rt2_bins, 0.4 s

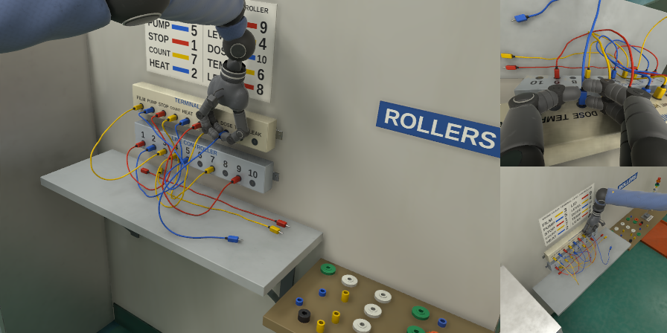R 974 -238 209, 4 26 -96, -19 95 25, 4, tips 0 -16 159, 15 7 160, -15 14 160. Base. Camera 161 -1106 697, 66 61 -43, 70 -72 5

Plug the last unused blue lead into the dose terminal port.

0 130 131 128 126 137 117 255 128 128 128 128 128 128 128 128 128 128 128 127
